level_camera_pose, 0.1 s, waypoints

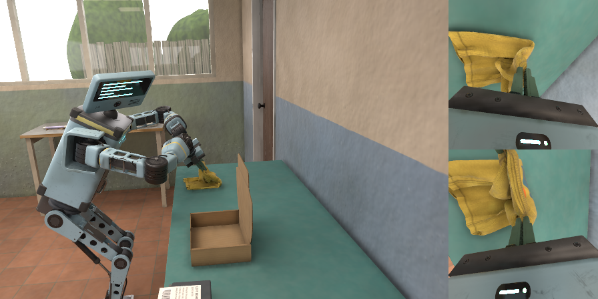R -131 582 1709, 48 82 32, 84 -54 11, 3. L -154 577 1834, 56 83 -9, 82 -53 23, 5. Base. Camera 693, -1 27 96, 100 3 0
R467646677548582532584446511003 L462644709556583491582447523005 B500500500

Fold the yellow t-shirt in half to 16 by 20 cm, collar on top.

R466646677551580532582444510000 L459645708559581492580444523000
